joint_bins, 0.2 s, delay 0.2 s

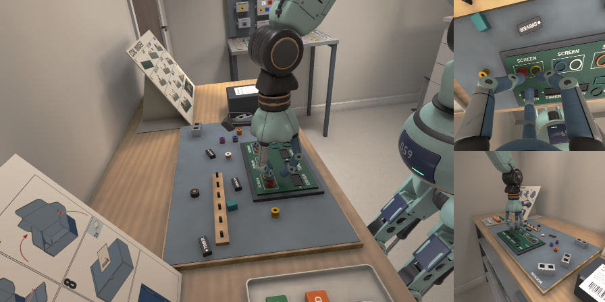R joints -12 30 106 -2 37 143, 465 105 56, 1 1 -100, -64 -77 -1, 22, tips 0 -17 144, 17 10 147, -18 10 147. Torso joints 290. Base. Camera 567 591 417, -1 -85 -52, -99 7 -9

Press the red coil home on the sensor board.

128 123 129 128 131 128 48 128 126 129 128 128 128 128 128 128 128 128 128 128
